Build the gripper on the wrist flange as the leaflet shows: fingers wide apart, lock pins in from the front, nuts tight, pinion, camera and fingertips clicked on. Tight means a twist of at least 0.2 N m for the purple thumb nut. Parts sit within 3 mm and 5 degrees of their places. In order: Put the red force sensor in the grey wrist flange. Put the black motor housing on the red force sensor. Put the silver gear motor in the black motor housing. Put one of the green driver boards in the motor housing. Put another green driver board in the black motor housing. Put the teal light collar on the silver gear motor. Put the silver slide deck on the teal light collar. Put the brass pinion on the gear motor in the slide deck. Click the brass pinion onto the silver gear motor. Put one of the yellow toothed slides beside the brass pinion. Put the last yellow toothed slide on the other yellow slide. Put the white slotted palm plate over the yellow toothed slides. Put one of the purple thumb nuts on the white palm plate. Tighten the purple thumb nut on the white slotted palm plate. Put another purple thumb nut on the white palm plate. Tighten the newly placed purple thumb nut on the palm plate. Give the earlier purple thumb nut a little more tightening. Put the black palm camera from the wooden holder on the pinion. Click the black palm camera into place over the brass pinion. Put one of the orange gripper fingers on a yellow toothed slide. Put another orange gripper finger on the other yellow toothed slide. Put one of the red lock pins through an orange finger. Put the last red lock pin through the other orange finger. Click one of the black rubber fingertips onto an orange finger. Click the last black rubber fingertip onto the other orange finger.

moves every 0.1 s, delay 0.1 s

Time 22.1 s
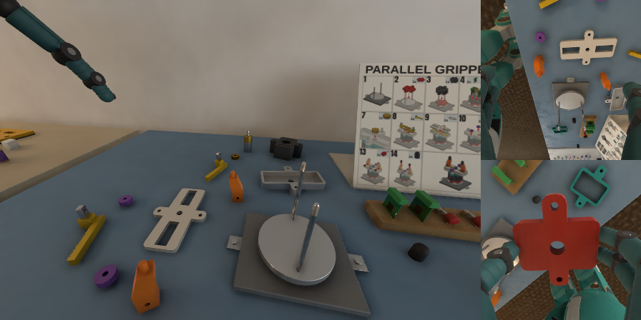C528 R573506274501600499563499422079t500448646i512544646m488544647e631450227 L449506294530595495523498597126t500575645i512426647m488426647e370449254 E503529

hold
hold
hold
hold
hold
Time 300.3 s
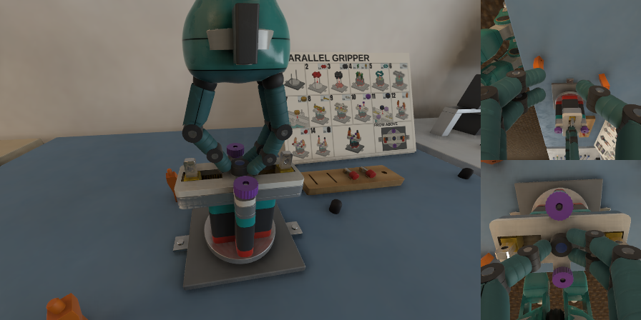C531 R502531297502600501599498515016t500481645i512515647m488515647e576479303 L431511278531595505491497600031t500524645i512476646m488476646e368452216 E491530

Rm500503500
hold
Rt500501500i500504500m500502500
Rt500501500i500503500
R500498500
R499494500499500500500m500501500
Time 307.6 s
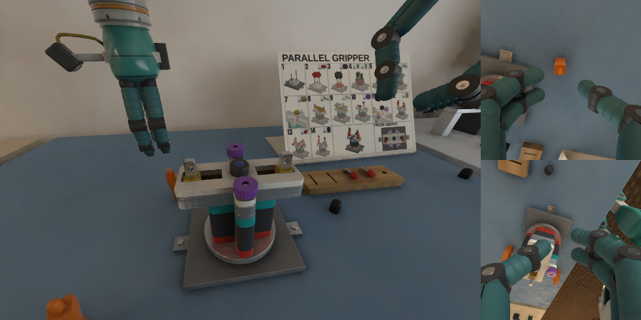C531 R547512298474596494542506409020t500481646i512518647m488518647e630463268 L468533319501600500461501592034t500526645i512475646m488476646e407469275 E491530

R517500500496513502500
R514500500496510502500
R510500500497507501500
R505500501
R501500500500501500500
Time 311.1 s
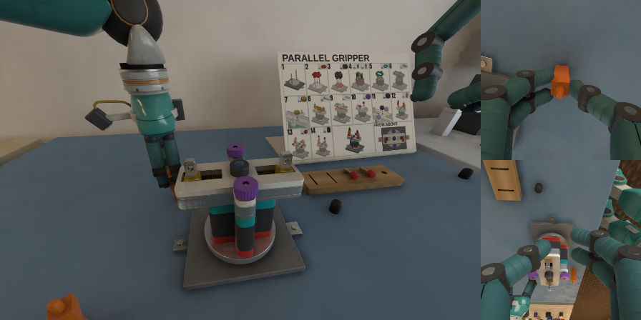C531 R554511299470595494523501403020t500481646i512518647m488518647e634459261 L470551319501600500461500592013t500515645i512485646m488485646e410479276 E491530

L500492500m500508498
L500489500e500490501
L500486500
L500484500
L500487500
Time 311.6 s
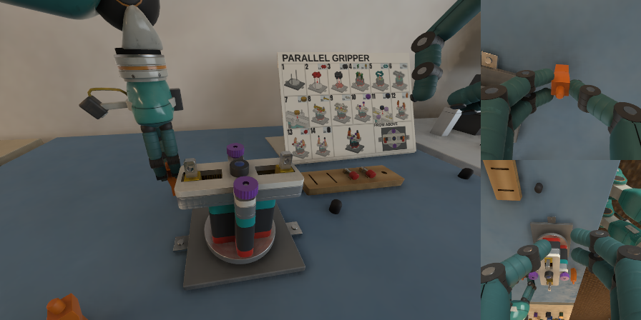C531 R554511299470595494523501403020t500481646i512518647m488518647e634459261 L470545319501600500461500592013t500515645i512485646m488485646e410474276 E491530

L500492500
L500496500
hold
hold
hold
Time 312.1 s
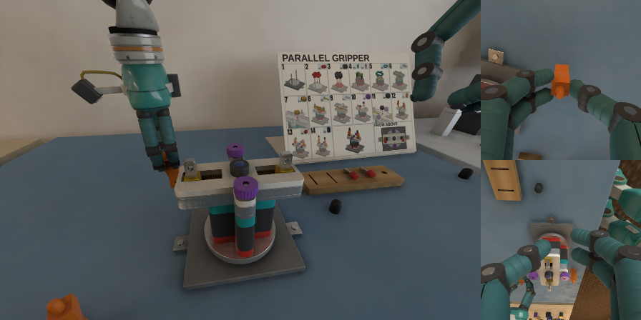C531 R554511299470595494523501403020t500481646i512518647m488518647e634459261 L470542319501600500461500592013t500515645i512485646m488485646e409473276 E491530

L503490499500501500500
L507477497499503500500
L511464495499504500500
L514457494499504499500
L515454494499504499500
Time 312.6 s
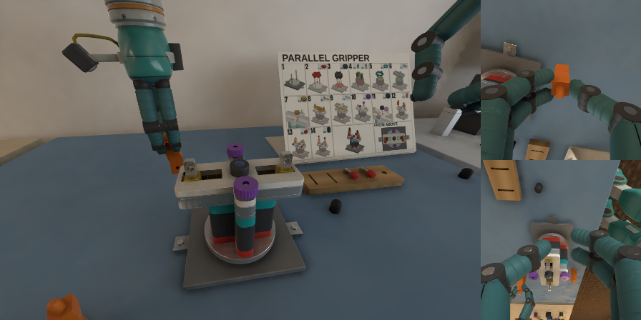C531 R554511299470595494523501403020t500481646i512518647m488518647e634459261 L474528317502600499466501594013t500515645i512485646m488485646e411466277 E491530

L517454493499505499500
L521457491499505499500
L526462488499505499500
L534472485499505499500
L540482483500504499500
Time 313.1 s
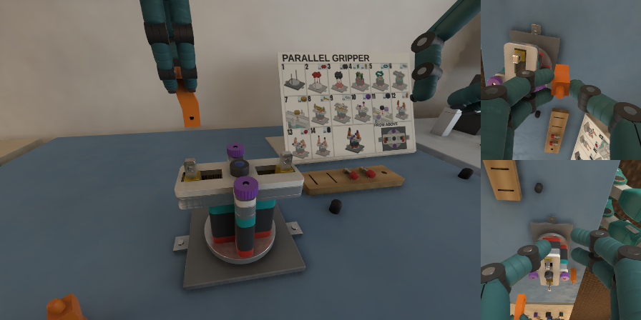C531 R554511299470595494523501403020t500481646i512518647m488518647e634459261 L487507311503600498475503597013t500515645i512485646m488485646e419455279 E491530

L544494481500504499500
L544503481499504499500
L540510482499504499500
L535512485499504499500
R500500500 L526511488500503499500
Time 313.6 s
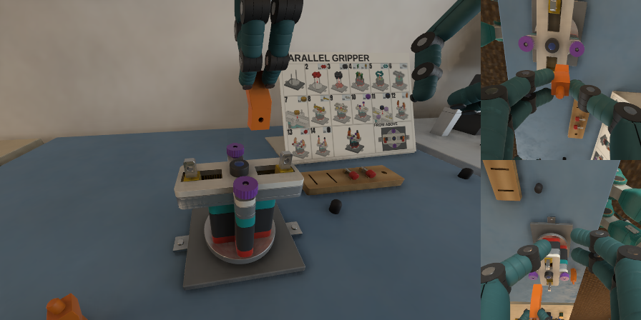C531 R554511299470595494523501403020t500481646i512518647m488518647e634459261 L510508302504600496483504598013t500515645i512485646m488485646e436455283 E491530

L518509492500502499500
L509505496
hold
L500500500
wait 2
L500503500
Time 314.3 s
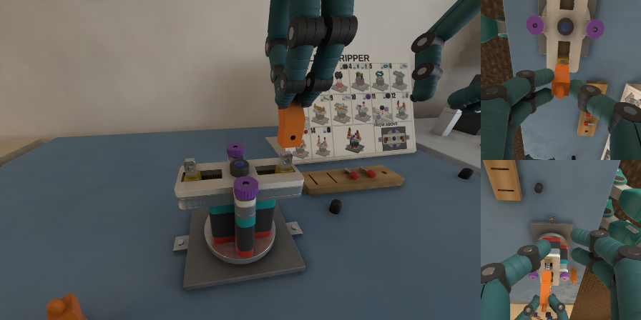C531 R554511299470595494523501403020t500481646i512518647m488518647e634459261 L515511299505600496485505599013t500515645i512485646m488485646e439457284 E491530

L500505500
L500505500
L500504500
hold
hold
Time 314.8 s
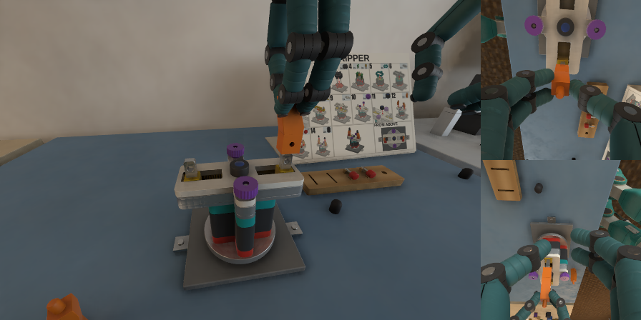C531 R554511299470595494523501403020t500481646i512518647m488518647e634459260 L515513299505600496485505599013t500515645i512485646m488485646e439458284 E491530

hold
L500502501
L499504501501500500500
L499504500
L500503500
L500502500
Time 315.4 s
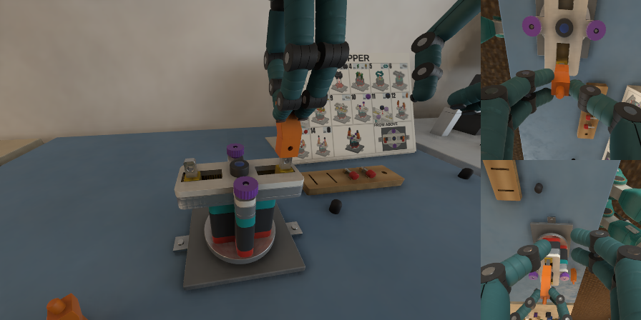C531 R554511299470595494523501403020t500481646i512518647m488518647e634459260 L514515299505600497485504599013t500515645i512485646m488485646e439459284 E491530

hold
hold
L500506500
L501511500m500508497
L501511500
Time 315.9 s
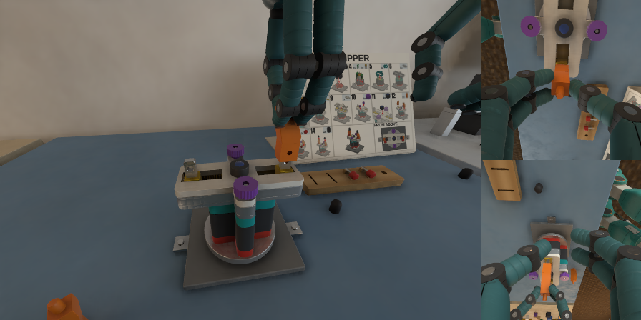C531 R554512299470595494523501403020t500481646i512518647m488518647e634459261 L515517299505600497485504599013t500515645i512485646m488485646e439460284 E491530

L501507500
L500504500
hold
L500500500
hold
Lt500493497i500506498m500506497
Lt500498499i500502499m500502499
Lt500501500i500499500m500499500
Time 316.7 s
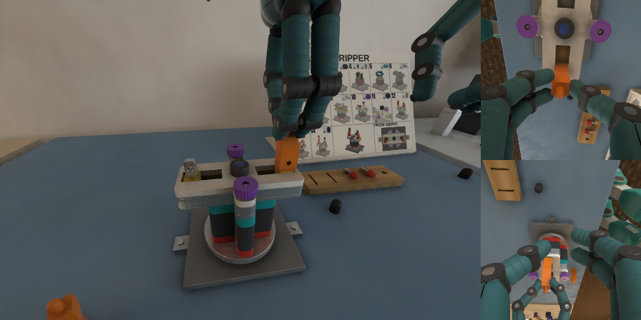C531 R554512299470595494523501403020t500481646i512518647m488518647e634459261 L515519299505600497485504599014t500516645i512485646m488485646e439461284 E491530

Lt500502500i500498500m500498500
Lt500503500i500497500m500497500
Lt500503500i500497500m500497500
Lm500497500
Lt500502500i500498500
L500499500
L500496500i500499500
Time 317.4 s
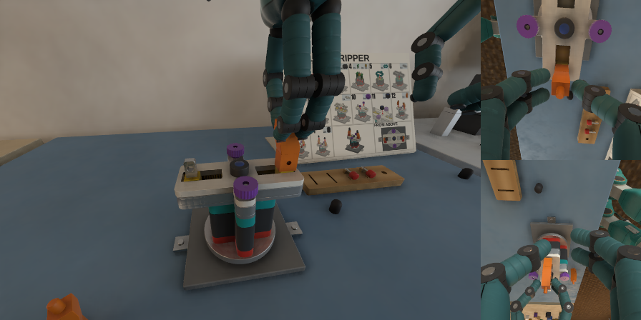C531 R554511299470595494523501403020t500481646i512518647m488518647e634459261 L515519299505600497485504599022t500520645i512481646m488480646e439461284 E491530

L500491500501500501500t500501500
L500485500
L500481500501500502500
L500480500502500503500
L501481499502500503500
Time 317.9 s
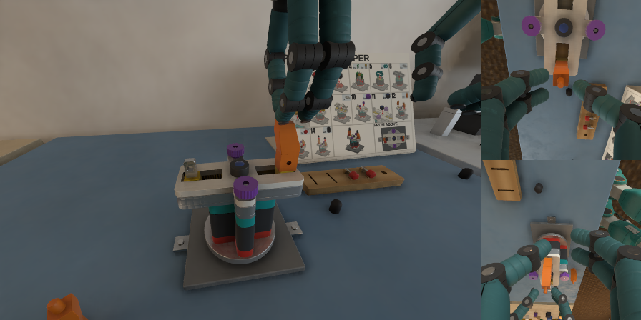C531 R554511299470595494523501403020t500481646i512518647m488518647e634459261 L515512300503600499485502599024t500521645i512480646m488480646e441456284 E491530

L500489499
L500496500
hold
hold
L490505494500497500500t500505500i500495500m500495500
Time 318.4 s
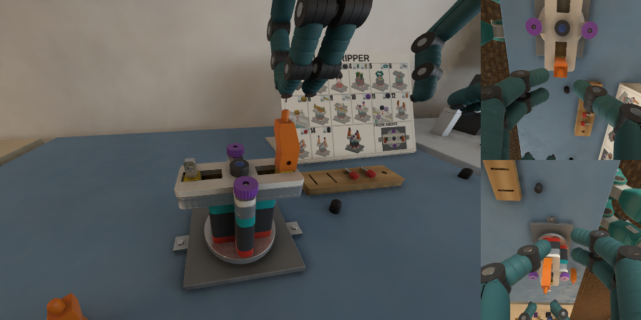C531 R554512299470595494523501403020t500481646i512518647m488518647e634459261 L515508299501600500484500599024t500521645i512480646m488480646e441454283 E491530

L479510487500493500500
L468515481500490500500
L461518477500488500500
L457520475499487500500
L457520474499486500500
